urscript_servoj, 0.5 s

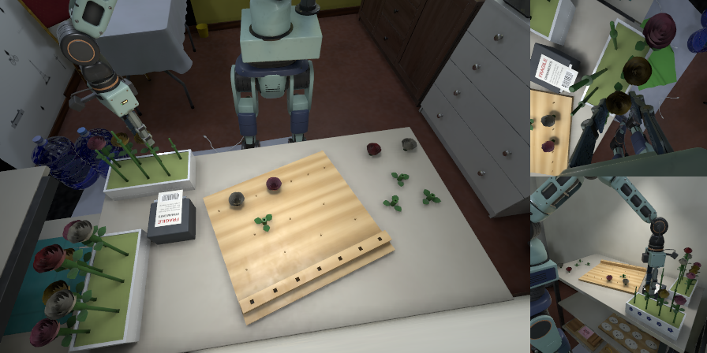R joints 35 43 -18 91 17 48 -19, 396 -405 977, 1 -1 -100, -65 -76 0, 47. Torso joints 451. Base. Camera 904 -18 1524, -53 -3 -85, 2 100 -5
servoj([0.6152, 0.7529, -0.3150, 1.5955, 0.2927, 0.8315, -0.3346])
rq_move(168)
set_torso([0.451])
set_base([0.000, 0.000, 0.0000])

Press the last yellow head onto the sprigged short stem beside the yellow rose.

servoj([0.6149, 0.7468, -0.3152, 1.6038, 0.2918, 0.8280, -0.3356])
rq_move(147)
set_base([0.000, 0.000, -0.0001])
